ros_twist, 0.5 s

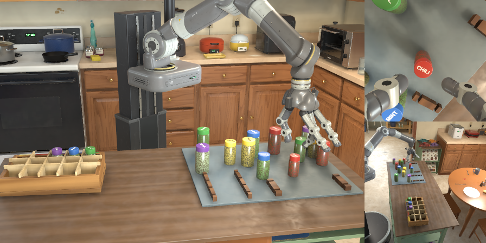R 756 7 143, 4 0 -100, 100 -4 4, 45, tips 0 -35 176, 30 124 157, 0 33 178, -30 124 157. Base. Camera 1414 -1100 660, -69 63 -35, 67 74 0

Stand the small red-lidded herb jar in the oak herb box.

twist: {linear: {x: 0.000, y: 0.001, z: -0.070}, angular: {x: 0.00, y: 0.00, z: 0.00}}
gripper: {position: 0.045}
thumb: {thumb_x: 0.000, thumb_y: 0.000, thumb_z: 0.000}
index: {index_x: 0.000, index_y: 0.000, index_z: 0.000}
middle: {middle_x: 0.000, middle_y: 0.000, middle_z: 0.000}
ring: {ring_x: 0.000, ring_y: 0.000, ring_z: 0.000}
cmd_vel: {linear: {x: 0.000, y: 0.000}, angular: {z: 0.000}}
